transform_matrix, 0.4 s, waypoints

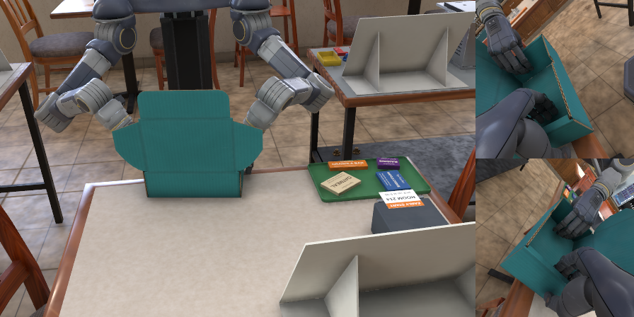R 518 -102 792, 18 3 -98, 15 99 5, 19, tips 16 33 123, 21 68 125, 4 67 126, -13 66 121, -28 63 109. L 516 106 774, 1 4 -100, 4 100 4, 54, tips 15 -13 124, 21 -82 125, 4 -81 126, -13 -82 121, -27 -84 109. Base. Camera 1588 31 1428, -86 7 -50, 10 99 -4
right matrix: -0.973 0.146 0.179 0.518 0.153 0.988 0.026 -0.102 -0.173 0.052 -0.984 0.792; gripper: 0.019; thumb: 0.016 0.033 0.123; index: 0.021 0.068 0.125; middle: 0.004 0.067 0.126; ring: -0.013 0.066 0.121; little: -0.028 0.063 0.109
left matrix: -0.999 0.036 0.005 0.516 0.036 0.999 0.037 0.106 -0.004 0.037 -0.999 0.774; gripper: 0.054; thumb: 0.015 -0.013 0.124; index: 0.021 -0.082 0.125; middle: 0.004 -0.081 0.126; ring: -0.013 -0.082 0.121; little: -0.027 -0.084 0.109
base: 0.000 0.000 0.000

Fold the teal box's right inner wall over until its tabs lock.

right matrix: -0.973 0.134 0.188 0.518 0.154 0.983 0.097 -0.106 -0.172 0.123 -0.977 0.794; gripper: 0.004; thumb: 0.017 0.050 0.118; index: 0.020 0.056 0.122; middle: 0.004 0.059 0.124; ring: -0.013 0.063 0.121; little: -0.028 0.062 0.109
left matrix: -0.999 0.045 0.008 0.514 0.045 0.996 0.074 0.108 -0.004 0.074 -0.997 0.764; middle: 0.004 -0.081 0.125
